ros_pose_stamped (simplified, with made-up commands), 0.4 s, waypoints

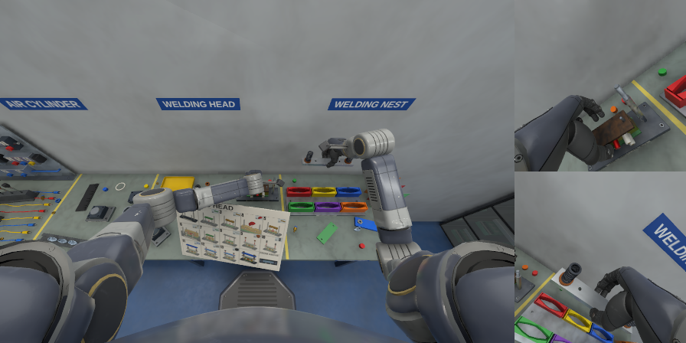R 524 -272 307, 0 0 -100, 100 0 0, 25, tips 15 27 124, 23 67 125, 6 67 125, -10 42 56, -22 42 51. L 536 -2 97, 0 0 -100, -100 0 0, 52, tips 15 -13 124, 24 -80 126, 7 -80 125, -10 -40 66, -21 -39 60. Base. Head 0 54. Camera 107 -1 822, 58 0 -81, 0 -100 0
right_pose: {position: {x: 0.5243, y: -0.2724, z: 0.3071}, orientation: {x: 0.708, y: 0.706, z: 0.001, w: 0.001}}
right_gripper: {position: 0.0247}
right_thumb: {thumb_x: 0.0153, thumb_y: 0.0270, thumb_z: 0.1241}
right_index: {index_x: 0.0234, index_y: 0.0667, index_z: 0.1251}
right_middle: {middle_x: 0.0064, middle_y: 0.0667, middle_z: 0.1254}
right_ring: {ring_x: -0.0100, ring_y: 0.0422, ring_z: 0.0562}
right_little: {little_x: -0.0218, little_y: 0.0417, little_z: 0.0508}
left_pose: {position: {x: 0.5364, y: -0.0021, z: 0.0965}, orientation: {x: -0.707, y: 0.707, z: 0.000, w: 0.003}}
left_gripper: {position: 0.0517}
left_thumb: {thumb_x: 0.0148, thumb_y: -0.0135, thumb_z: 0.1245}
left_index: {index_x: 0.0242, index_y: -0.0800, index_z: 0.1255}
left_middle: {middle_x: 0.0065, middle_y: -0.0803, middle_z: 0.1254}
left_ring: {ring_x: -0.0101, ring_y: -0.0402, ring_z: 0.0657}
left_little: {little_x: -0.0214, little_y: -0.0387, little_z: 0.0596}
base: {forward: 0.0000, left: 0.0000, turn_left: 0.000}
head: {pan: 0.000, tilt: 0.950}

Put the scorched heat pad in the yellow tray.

right_pose: {position: {x: 0.5242, y: -0.2724, z: 0.3081}, orientation: {x: 0.709, y: 0.706, z: 0.000, w: 0.002}}
right_gripper: {position: 0.0101}
right_thumb: {thumb_x: 0.0172, thumb_y: 0.0465, thumb_z: 0.1175}
right_index: {index_x: 0.0227, index_y: 0.0561, index_z: 0.1222}
right_middle: {middle_x: 0.0060, middle_y: 0.0568, middle_z: 0.1219}
right_ring: {ring_x: -0.0105, ring_y: 0.0417, ring_z: 0.0569}
right_little: {little_x: -0.0215, little_y: 0.0417, little_z: 0.0507}
left_pose: {position: {x: 0.5366, y: -0.0023, z: 0.0824}, orientation: {x: -0.707, y: 0.707, z: -0.001, w: 0.003}}
left_gripper: {position: 0.0520}
left_thumb: {thumb_x: 0.0149, thumb_y: -0.0129, thumb_z: 0.1245}
left_index: {index_x: 0.0242, index_y: -0.0802, index_z: 0.1255}
left_ring: {ring_x: -0.0102, ring_y: -0.0402, ring_z: 0.0657}
left_little: {little_x: -0.0211, little_y: -0.0387, little_z: 0.0597}
